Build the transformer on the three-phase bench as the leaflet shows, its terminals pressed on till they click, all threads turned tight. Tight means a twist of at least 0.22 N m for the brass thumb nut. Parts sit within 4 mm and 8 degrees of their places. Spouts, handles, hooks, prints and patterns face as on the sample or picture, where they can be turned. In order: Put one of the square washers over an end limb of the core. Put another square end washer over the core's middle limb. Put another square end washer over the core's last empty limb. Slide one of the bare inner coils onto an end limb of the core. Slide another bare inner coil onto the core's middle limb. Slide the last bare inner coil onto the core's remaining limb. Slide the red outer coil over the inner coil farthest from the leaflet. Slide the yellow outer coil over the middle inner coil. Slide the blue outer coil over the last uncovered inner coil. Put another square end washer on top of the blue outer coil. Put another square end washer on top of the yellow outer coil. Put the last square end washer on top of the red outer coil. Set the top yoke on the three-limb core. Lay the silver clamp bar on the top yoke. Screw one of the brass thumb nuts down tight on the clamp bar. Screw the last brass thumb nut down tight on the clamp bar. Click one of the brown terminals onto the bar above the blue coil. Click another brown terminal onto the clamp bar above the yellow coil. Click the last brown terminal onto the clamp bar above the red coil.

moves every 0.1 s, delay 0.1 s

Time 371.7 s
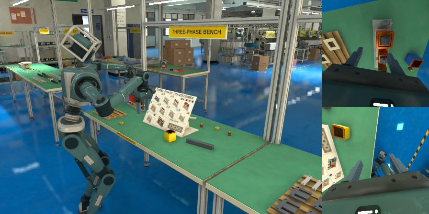C517 R473614601499600500449500414077e426589552 L426632815500600500596500527071e353570801

R541535522499513499500e525507522 L490483476500519501500
R541535522500513499500e524508524 L490482476500519501500
R542535522500513499500e524513528 L490483476499519500500
R542535521500513499500e523517532 L490483477499519500500
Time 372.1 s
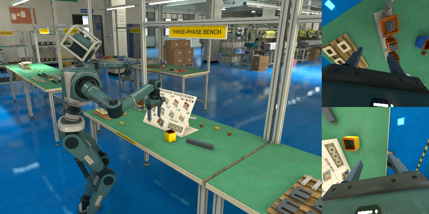C517 R490628611499600500434499425077e437594562 L422625805499600500600501500071e347568801

R541534521500513499500 L490482477500519500500
R540534521500513499500 L490482476500519500500
R534529518500511499500 L490483476500519501500
R526521513501508499500 L490483476500519501500
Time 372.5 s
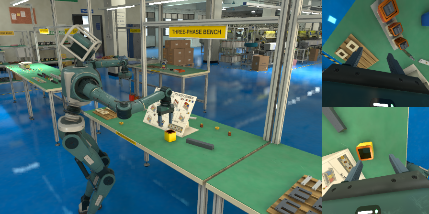C517 R507643620499600499421498438077e447601577 L417617795500600500596500472071e343568801

R516513506501505499500 L490483476500519500500
L490482476499519500500
L490482476499519501500
R500500499500500499500 L490482476500519501500
